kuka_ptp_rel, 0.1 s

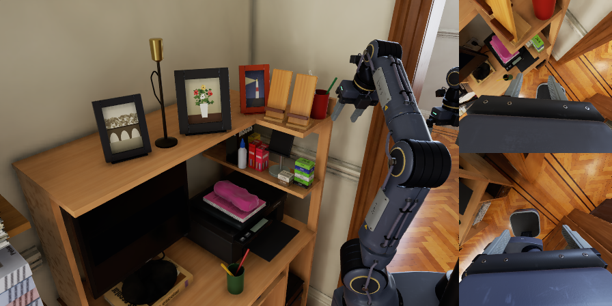R joints -12 12 10 73 -21 102 19, 420 -202 505, 0 0 -100, 0 -100 0, 110. L joints 71 -27 75 69 -4 96 3, 373 174 633, 41 14 -90, 4 -99 -14, 52. Torso joints 547. Camera -558 597 1034, 88 -7 -48, -9 -100 -1

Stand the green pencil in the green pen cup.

L: PTP_REL {A1 -0.47, A2 -1.38, A3 -0.37, A4 0.65, A5 -0.64, A6 -3.76, A7 0.89}
L: GRIP(42.4)
